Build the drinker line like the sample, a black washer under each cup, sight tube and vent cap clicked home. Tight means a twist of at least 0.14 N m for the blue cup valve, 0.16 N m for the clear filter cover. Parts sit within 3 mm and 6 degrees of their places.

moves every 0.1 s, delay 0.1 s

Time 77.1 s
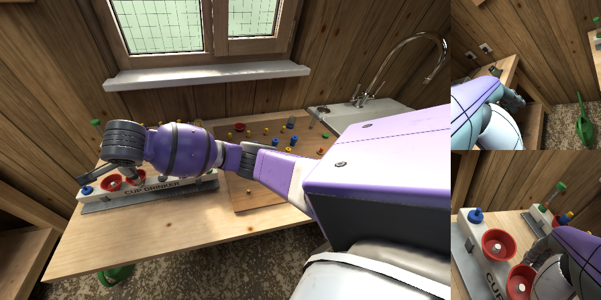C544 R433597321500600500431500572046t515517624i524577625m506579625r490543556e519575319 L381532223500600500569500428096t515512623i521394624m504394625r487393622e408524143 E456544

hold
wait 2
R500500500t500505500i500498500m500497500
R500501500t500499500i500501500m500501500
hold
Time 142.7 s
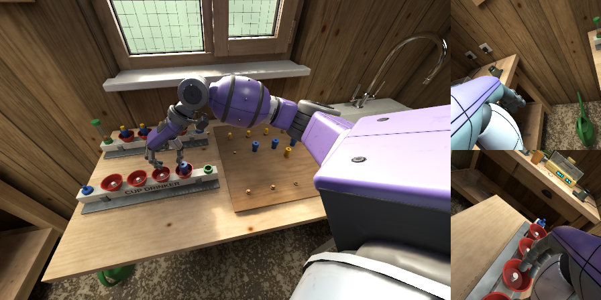C544 R460588329500600500405500470038t515521624i524574625m506574625r490541566e553555331 L381532223500600500569500428096t515512623i521394624m504394625r487393622e408524143 E456544

R521510501
R507516500
R500513500
hold
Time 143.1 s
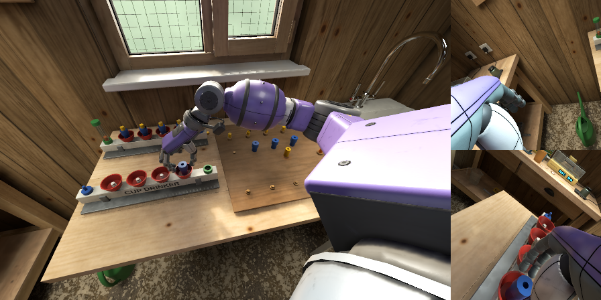C544 R467592329500600500405500470040t515519624i524574625m506574625r490541566e562553329 L381532223500600500569500428096t515512623i521394624m504394625r487393622e408524143 E456544

hold
hold
R496497498e497497502
R491495495
R489497486
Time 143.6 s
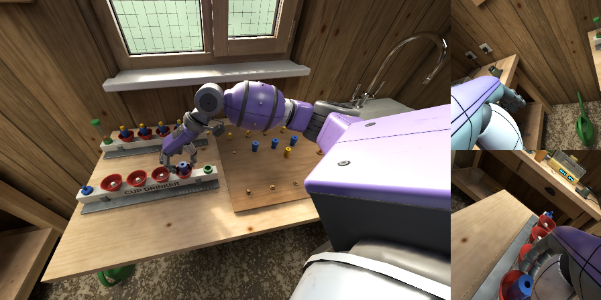C544 R466592329500600500405500470040t515519624i524574625m506574625r490541566e561553330 L381532223500600500569500428096t515512623i521394624m504394625r487393622e408524143 E456544

R488499479
R479500484t501504499
R472500497t500506499
R478501514t499506499
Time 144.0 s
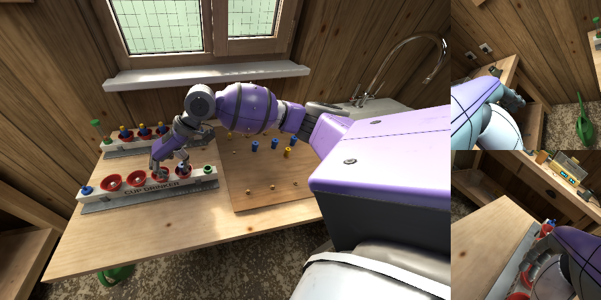C544 R460592323500600500405500470043t516516625i524574625m506574625r490541566e555555331 L381532223500600500569500428096t515512623i521394624m504394625r487393622e408524143 E456544

R494500525t498503500
R512500522t499500500
R524499514
R520493509t501496501
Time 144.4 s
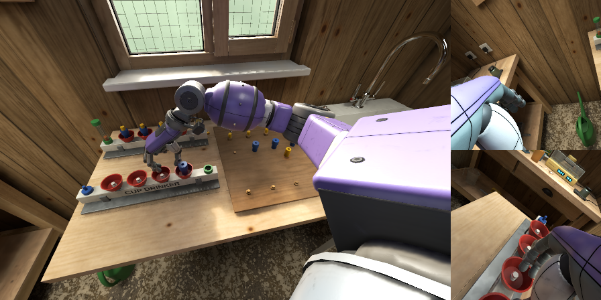C544 R457592330500600500405500470036t514523624i524574625m506574625r490541566e551556331 L381532223500600500569500428096t515512623i521394624m504394625r487393622e408524143 E456544

R511488504t502494501
R512490495t502496501
R517499488t500499500
R513510490
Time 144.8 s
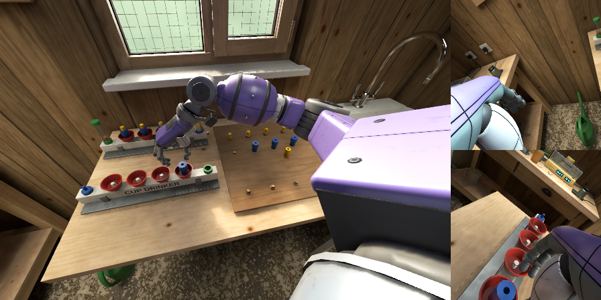C544 R464588332500600500405500470040t515519624i524574625m506574625r490541566e558553331 L381532223500600500569500428096t515512623i521394624m504394625r487393622e408524143 E456544

R505516496
R500513499
hold
hold
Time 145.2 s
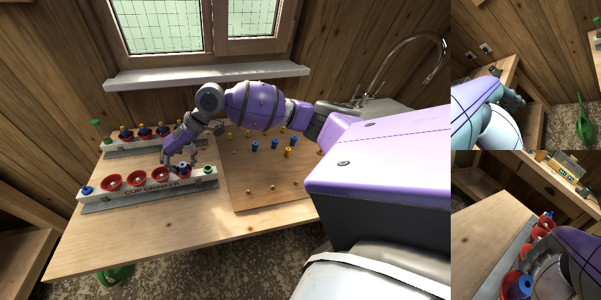C544 R467593329500600500405500470040t515519624i524574625m506574625r490541566e562554329 L381532223500600500569500428096t515512623i521394624m504394625r487393622e408524143 E456544

hold
R495497499
R490495496
R490496489
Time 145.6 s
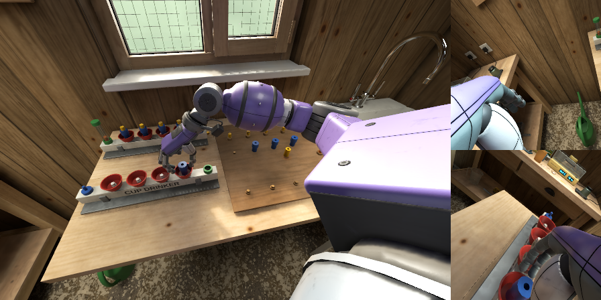C544 R466592329500600500405500470040t515519624i524574625m506574625r490541566e561554329 L381532223500600500569500428096t515512623i521394624m504394625r487393622e408524143 E456544

R492499482e494500502
R485500483t502505500
R478500490
R477500503t500509499
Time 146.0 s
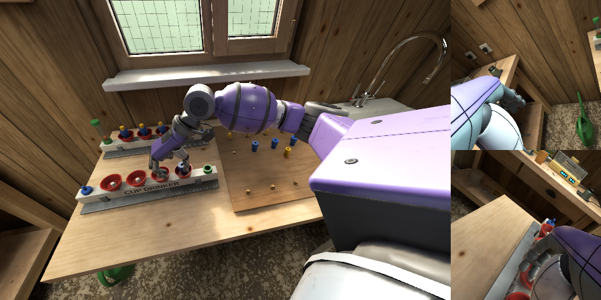C544 R460591323500600500405500470045t517514625i524574625m506574625r490541566e556555330 L381532223500600500569500428096t515512623i521394624m504394625r487393622e408524143 E456544

R482500514t498508499
R496500520t498503499
R507499520t499499500
R506492515t500497500
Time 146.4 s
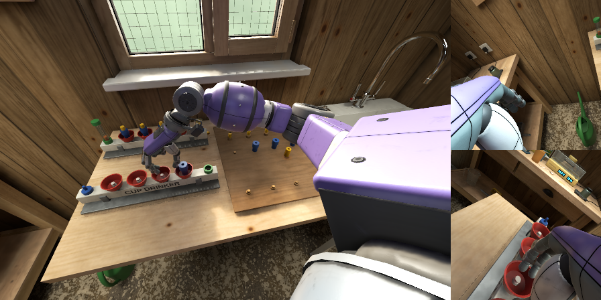C544 R456591329500600500405500470037t515523624i524574625m506574625r490541566e550556331 L381532223500600500569500428096t515512623i521394624m504394625r487393622e408524143 E456544

R504487507t500496501
R519490498
R536500492
R530510493
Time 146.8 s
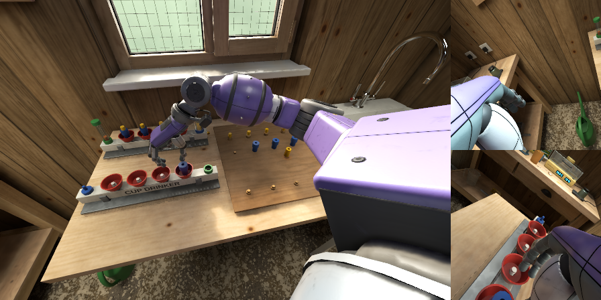C544 R463588331500600500405500470040t515519624i524574625m506574625r490541566e554554331 L381532223500600500569500428096t515512623i521394624m504394625r487393622e408524143 E456544

R511516497
R500513499
hold
hold
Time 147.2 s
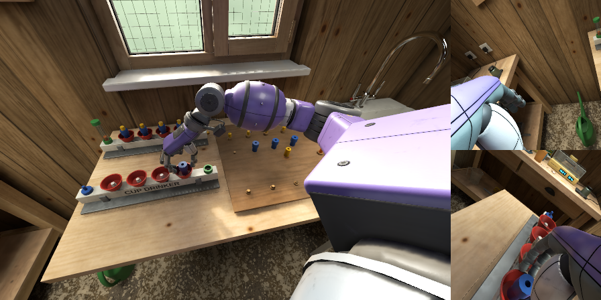C544 R467593329500600500405500470040t515519625i524574625m506574625r490541566e562553329 L381532223500600500569500428096t515512623i521394624m504394625r487393622e408524143 E456544

hold
hold
Rt500504500i500498501m500498501
Rt500506500i500496501m500496501
Rt500506500i500495500m500495500
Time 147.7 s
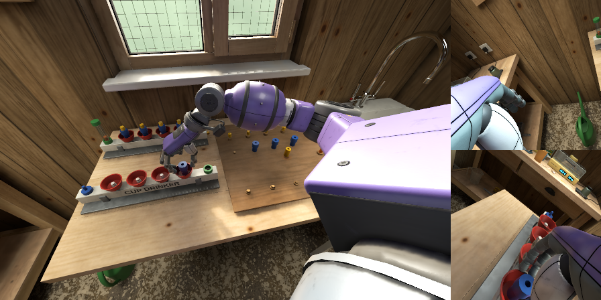C544 R467593329500600500405500470040t515519625i524574625m506574625r490541566e562554329 L381532223500600500569500428096t515512623i521394624m504394625r487393622e408524143 E456544

Rt500505500i500493500m500494500
Rt500505500i500493500m500494500
Rt500505500m500495500
Rt500505500i500493500m500494500
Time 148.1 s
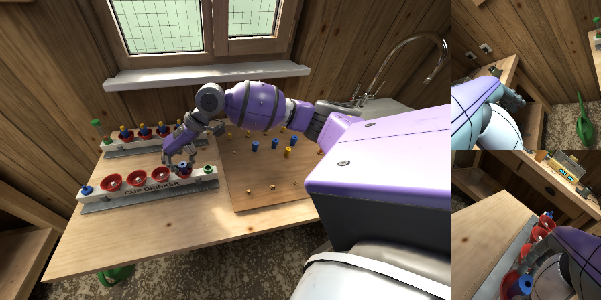C544 R467593329500600500405500470026t515526625i524567626m506567626r490541566e562554329 L381532223500600500569500428096t515512623i521394624m504394625r487393622e408524143 E456544

Rt500500499i500493500m500494500
Rt500501499i499497499m500498499
Rt501513497i498494498m500494497r500500499
Rt502526492i498490496m500490495r500500497
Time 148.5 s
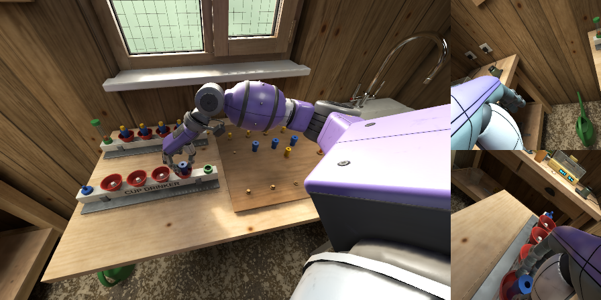C544 R467593329500600500405500470021t515527624i524562626m506564626r490541566e562554329 L381532223500600500569500428096t515512623i521394624m504394625r487393622e408524143 E456544

Rt503529489i498488495m500487494
R500500500500501500500t502522492i498490496m500489495r500500497
R499500500500507500500m499489495r500500497
R499500500500513501500i498489496
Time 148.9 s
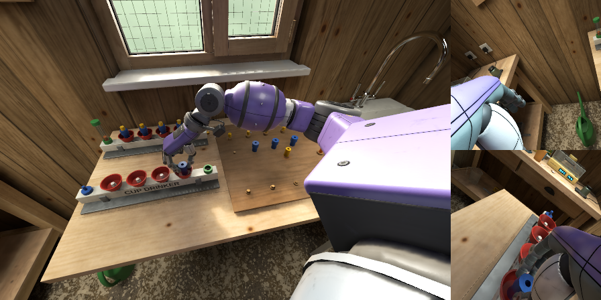C544 R467593329500600500404500471018t515530624i524562625m507563625r490541562e562554329 L381532223500600500569500428096t515512623i521394624m504394625r487393622e408524143 E456544

R500499500500515501500t503523492r500500497
R500499501500516500500t503526491i498488496m500488495r500501497
R499500500500517500500
R499500500500517500500r500501498e504495500
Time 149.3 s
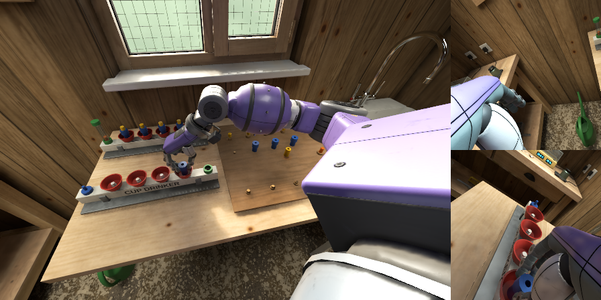C544 R467593329500600500400500494017t515530624i524561625m506563625r490541558e565553328 L381532223500600500569500428096t515512623i521394624m504394625r487393622e408524143 E456544

R500499500500516500500t503529489i497487495m499487494r500501498
R500500501500516500500t504530488i497486495m499486494
R500500501500516500500r500501499
R499499501500516500500
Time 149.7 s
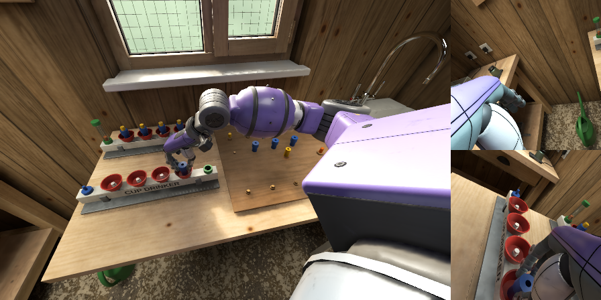C544 R467593329500600500402500518017t514530624i524561625m505563625r490542556e566552328 L381532223500600500569500428096t515512623i521394624m504394625r487393622e408524143 E456544

R499499501500517500500
R500499501500517500500
R500500501500516500500
R500500502501516500500
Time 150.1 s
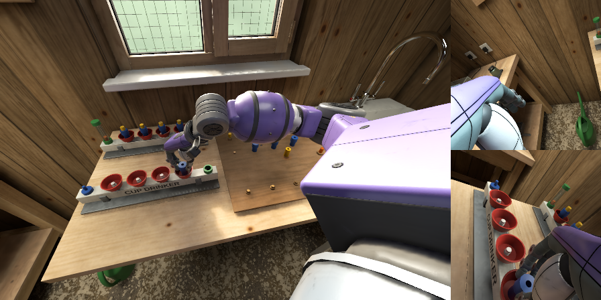C544 R467593329499600499409500541016t512531624i524561625m505563625r490543556e565554328 L381532223500600500569500428096t515512623i521394624m504394625r487393622e408524143 E456544

R500499502501512500500
R500499502500509500500t509530488m500485493
R500499502500507500500
R501499502500506499500
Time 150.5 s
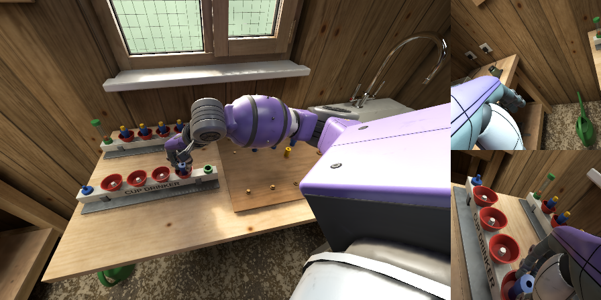C544 R467593329499600500417499555016t511530624i524560625m505563625r490543556e562556328 L381532223500600500569500428096t515512623i521394624m504394625r487393622e408524143 E456544

R501499502500505499500t511530488
R501500502500506500500
R500500500500499500500
hold
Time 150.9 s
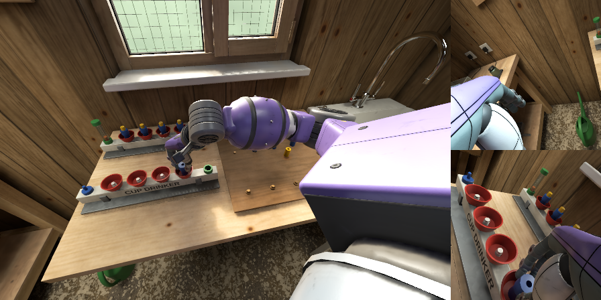C544 R467593329499600500420499561016t511530624i524560625m505563625r490543556e561557328 L381532223500600500569500428096t515512623i521394624m504394625r487393622e408524143 E456544

Rt512530488i497486495
hold
R500500500500501500500
Rt510525491i497489496m500488495
R500499500t504510497i499496498m500495498
R500499500500501499500t500499500i500501500m500501500
Rt500499500i500501500m500501500
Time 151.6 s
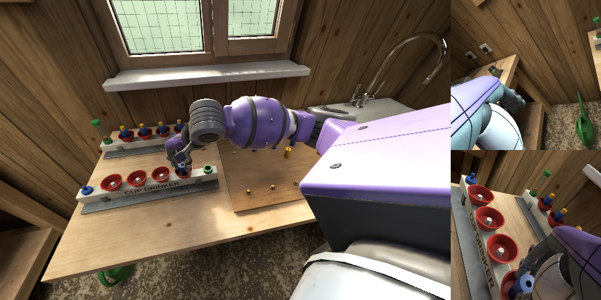C544 R467593329499600500419500558017t512530624i525561625m505564625r490543556e561557328 L381532223500600500569500428096t515512623i521394624m504394625r487393622e408524143 E456544

R500498500t500498500i500502500m500501500
R500492500t501498500i500502500m500502500
R501485500t501496500i500506500m500505500r500500501
R504482502500499500500t502491500i499511500m500510500r500498505
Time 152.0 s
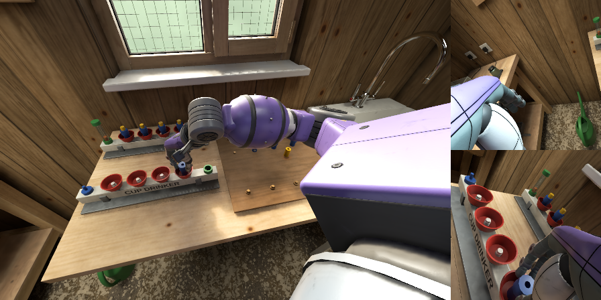C544 R467591329500600500419500559022t511527624i525563625m505566626r490543556e561557329 L381532223500600500569500428096t515512623i521394624m504394625r487393622e408524143 E456544

R509483506501498500500t502491500i499511500r500497506
R520488513500496500500t502494500i499507500m501505500r500498507
R531493519500494500500t502498500r500499505
R539498524500492500500
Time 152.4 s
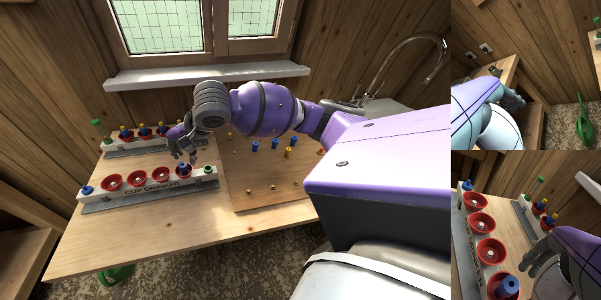C544 R472585332500600500417500556041t514519624i524575625m506575626r490540562e566551329 L381532223500600500569500428096t515512623i521394624m504394625r487393622e408524143 E456544

R543502527500491500500r500500502
R545504528499491500500
R545506529499491500500
R547508530500491500500
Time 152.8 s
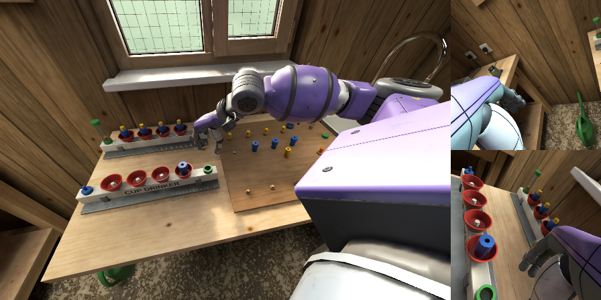C544 R489585343500600500411500545042t515518624i524575625m506575626r490540566e585536321 L381532223500600500569500428096t515512623i521394624m504394625r487393622e408524143 E456544

R547510529500491500500
R545511528500491500500
R543513528500491500500
R544517528500491500500
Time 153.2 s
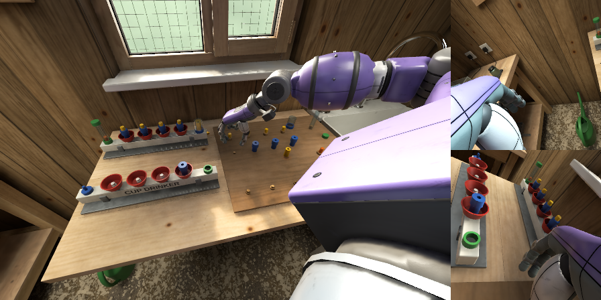C544 R509589355500600500406500533042t515518624i524575625m506575626r490540566e594522313 L381532223500600500569500428096t515512623i521394624m504394625r487393622e408524143 E456544

R540520525500491500500
R533525520501493499500
R523528514501495499500
R513526508500496500500
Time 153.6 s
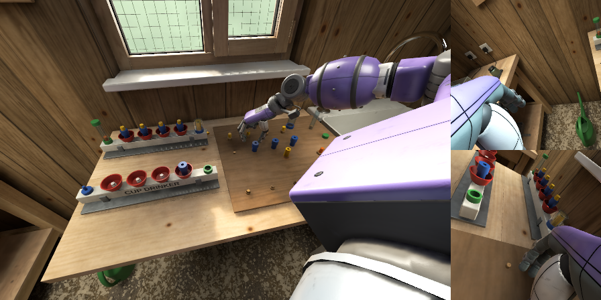C544 R526598367500600500402500522042t515518624i524575625m506575626r490540566e595522312 L381532223500600500569500428096t515512623i521394624m504394625r487393622e408524143 E456544

R506519503
R501510500
R500504500
hold
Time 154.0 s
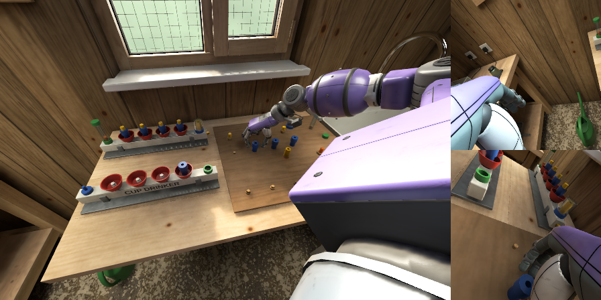C544 R530606369499600500402499518042t515518624i524575625m506575626r490540566e594526314 L381532223500600500569500428096t515512623i521394624m504394625r487393622e408524143 E456544

hold
R499499500t500502500i500497500m500497499
R499499501t500508500i500492500m500491499
Rt500512500i500488500m500487500
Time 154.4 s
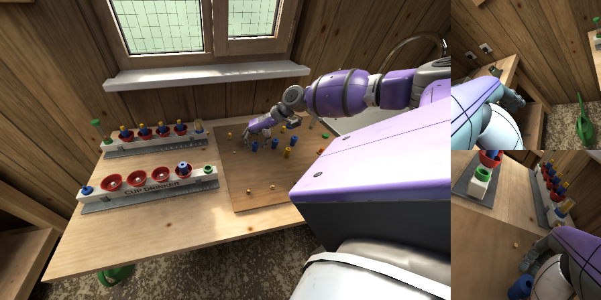C544 R530606369500600500402500518040t515519624i524574625m506574625r490540566e594526314 L381532223500600500569500428096t515512623i521394624m504394625r487393622e408524143 E456544

Rt500511500i500489500m500489500
Rt500503500i500494500m500495500
Ri499499499
Rt501507498i499497499m500496498r500500499
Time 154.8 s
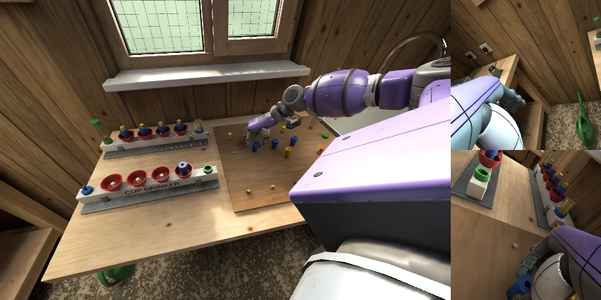C544 R530606369500600500402500518021t515527625i524563626m506564626r490540566e594526314 L381532223500600500569500428096t515512623i521394624m504394625r487393622e408524143 E456544

Rt501515496i499495498m500493497r500500497
R500499500t501517495i499494498m499493497
R500491500t501514496i499494498m499492497r500500497
R498481499t500511498i499495499m500493498r500500497
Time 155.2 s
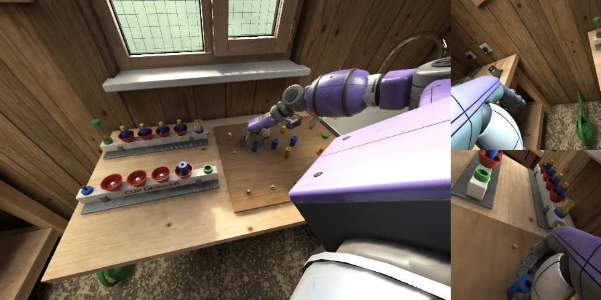C544 R530606369500600500402500518019t515529624i524562625m506564625r490540563e594526314 L381532223500600500569500428096t515512623i521394624m504394625r487393622e408524143 E456544

R492474496500499500500
R483470491500497500500r500500497
R471470485500495500500t500511497r500501497
R461473479500493500500
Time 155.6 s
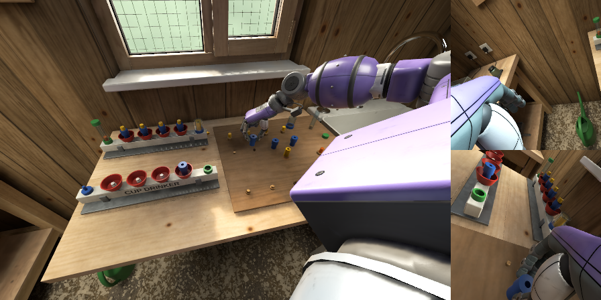C544 R524594366500600500401500515019t515529625i524562625m507563626r490540560e595523313 L381532223500600500569500428096t515512623i521394624m504394625r487393622e408524143 E456544

R456478476500492500500
R454481475500492500500m499493497r500501498
R452483475499492500500
R452485475499491500500
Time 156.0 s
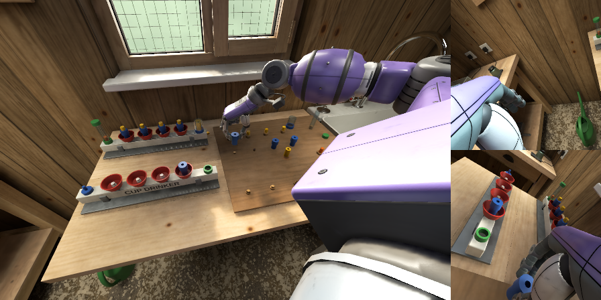C544 R505585356500600500400500504019t515529624i524562625m506563626r490542557e592527316 L381532223500600500569500428096t515512623i521394624m504394625r487393622e408524143 E456544

R452486474500491500500r500501499e471526520
R452487474500492501500e466522520
R451488473500491501500e461521520
R452491473500491500500
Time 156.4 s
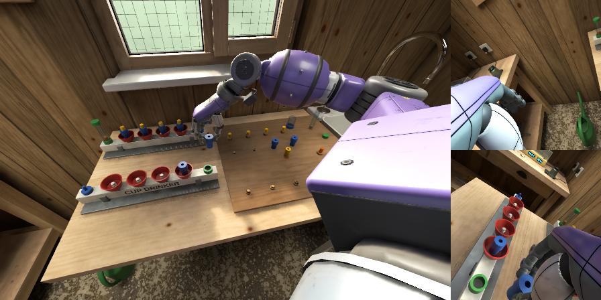C544 R484579345500600500400500491019t515529624i524562625m506563625r490543556e579539325 L381532223500600500569500428096t515512623i521394624m504394625r487393622e408524143 E456544

R451493473500491500500
R450497473500491501500
R453504475500492501500
R456511476500492500500
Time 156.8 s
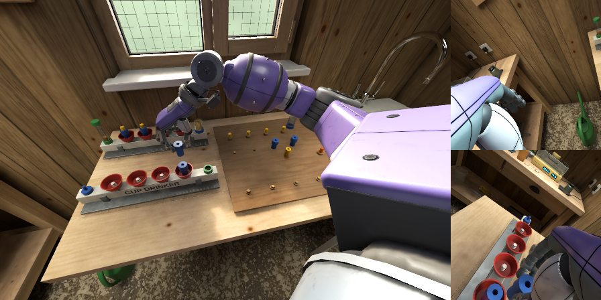C544 R463576333500600500403500477019t515529624i524562625m506563625r490543556e559548332 L381532223500600500569500428096t515512623i521394624m504394625r487393622e408524143 E456544

R467519482500494500500
R478524488500496501500
R488524493t499511497i500496499
R496518498e499504499
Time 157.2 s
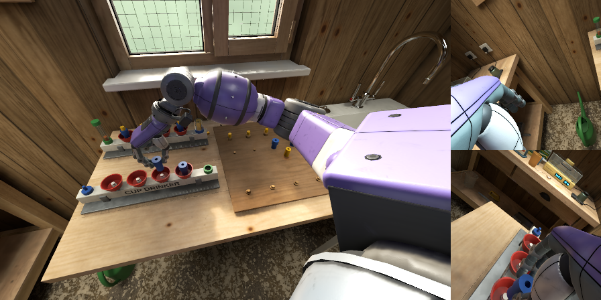C544 R450585326500600500405500470019t515529624i524562625m506563625r490543556e544554333 L381532223500600500569500428096t515512623i521394624m504394625r487393622e408524143 E456544

R499511500500500500500
hold
hold
hold
R501500499t500512496i499496499
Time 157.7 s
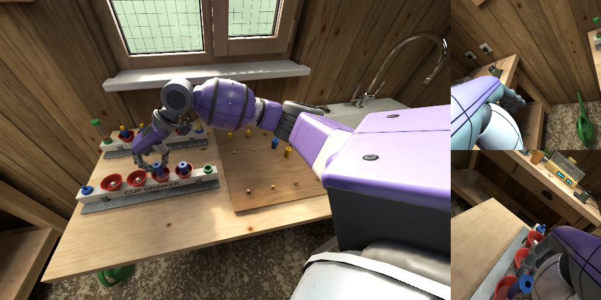C544 R450589326500600500405500470019t514529624i524562625m506563625r490543556e544555332 L381532223500600500569500428096t515512623i521394624m504394625r487393622e408524143 E456544

R501502499
R501503499
R501504500t501513497m500492497
R500505500i499495499
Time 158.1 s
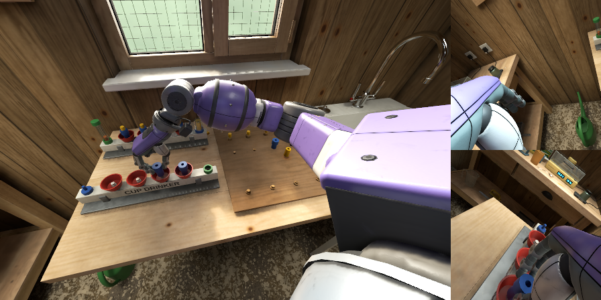C544 R450589325500600500405500470019t514529624i524562625m506564625r490543556e545556332 L381532223500600500569500428096t515512623i521394624m504394625r487393622e408524143 E456544

R500505500t501513496i499495498
R500505500t501514496
R500504500
R500503500
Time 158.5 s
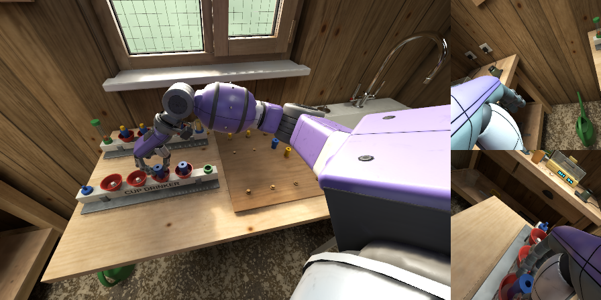C544 R450592325500600500405500470018t514529624i524561625m506563625r490543556e545556332 L381532223500600500569500428096t515512623i521394624m504394625r487393622e408524143 E456544

Rt501515496m500491497
R500500500t501516495i499495499m500491496
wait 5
Rt501512497i499496499m500493498
Rt500504499i500499499m500498499
Rt500499500i500501500m500501500
Rt500499500i500501500m500501500
Rt500498500i500502500m500502500
Rt500498500i500503500m500502500
Rt500495500i500508500m500506500r500499502
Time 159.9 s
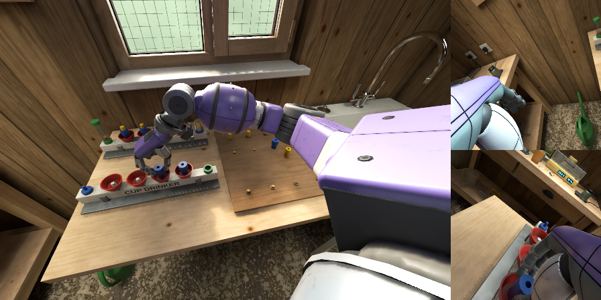C544 R450592325500600500405500470022t514527624i524563625m506565626r490543556e545557332 L381532223500600500569500428096t515512623i521394624m504394625r487393622e408524143 E456544

Rt501492500i500510500m500509500r500499505
Rt501494500i500509500m500507500r500499505
Rr500499506
Rr500499505
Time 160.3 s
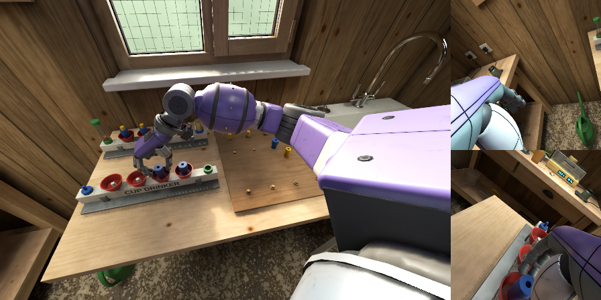C544 R450592325500600500405500470038t515520624i524572625m506573626r490542560e545557332 L381532223500600500569500428096t515512623i521394624m504394625r487393622e408524143 E456544

Rr500499504
R499499500r500499503
R495497499
R491496496r500500501
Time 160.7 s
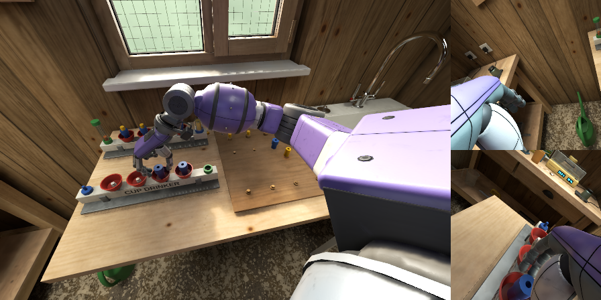C544 R450592325500600500405500470040t515519624i524574625m506574626r490540565e545557332 L381532223500600500569500428096t515512623i521394624m504394625r487393622e408524143 E456544

R490497487
R489499480
R481500484t501504500
R474500494t501507500
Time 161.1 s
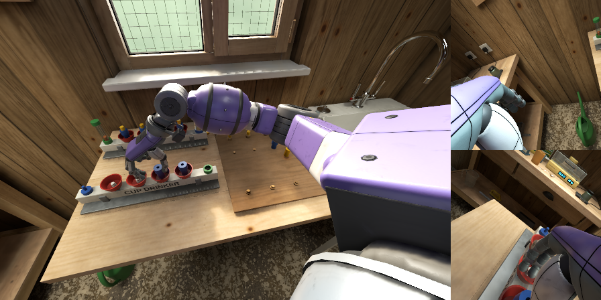C544 R446591321500600500405500470046t514513624i524574625m506574626r490540566e541557332 L381532223500600500569500428096t515512623i521394624m504394625r487393622e408524143 E456544

R477500509t499509500
R488500521
R505500523
R519500518t499499500
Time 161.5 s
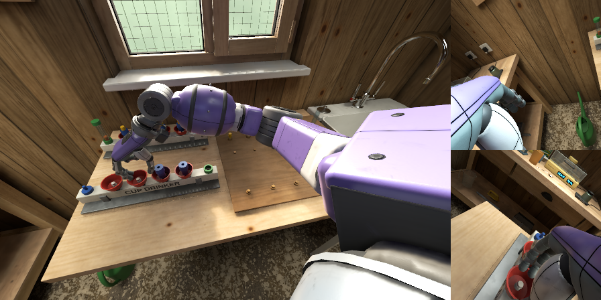C544 R438591323500600500405500470038t516522625i524574625m506574626r490540566e533558331 L381532223500600500569500428096t515512623i521394624m504394625r487393622e408524143 E456544

R525501504t499496500
R523501489t501492501
R512501478t503492501
R497501474t508495501
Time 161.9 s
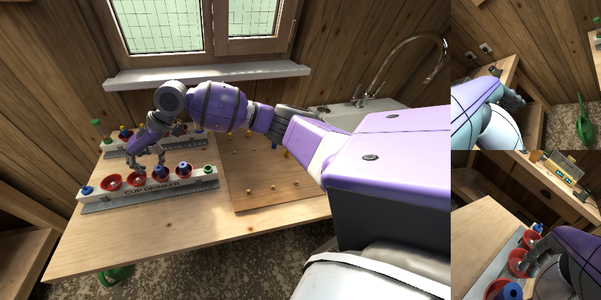C544 R446591326500600500405500470038t508521624i524574625m506574626r490540566e541557331 L381532223500600500569500428096t515512623i521394624m504394625r487393622e408524143 E456544

R482501480t509501500
R473500492t507506500
R477500508t502508499
R488500520t498507499
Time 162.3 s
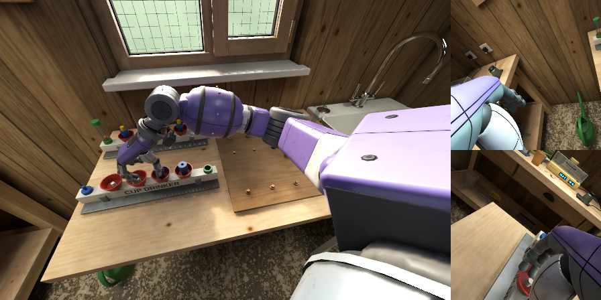C544 R441591319500600500405500470046t520513625i524574625m506574626r490540566e535559331 L381532223500600500569500428096t515512623i521394624m504394625r487393622e408524143 E456544

R506501523t496503499e505494503
R519501519t495500500
R526501505t495495501
R525502490t498491502
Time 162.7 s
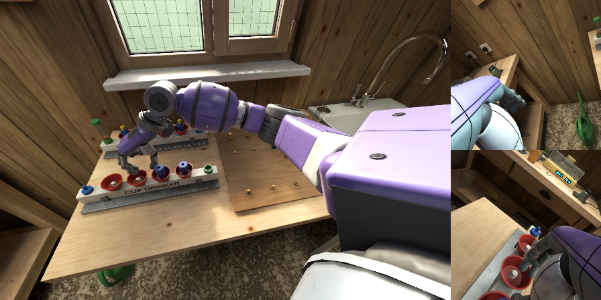C544 R441590327500600500405500470032t516528623i524574625m506574626r490540566e536557332 L381532223500600500569500428096t515512623i521394624m504394625r487393622e408524143 E456544

R512502478t502490502
R498501473t506494501
R482500480t508500501
R473501491t507506500
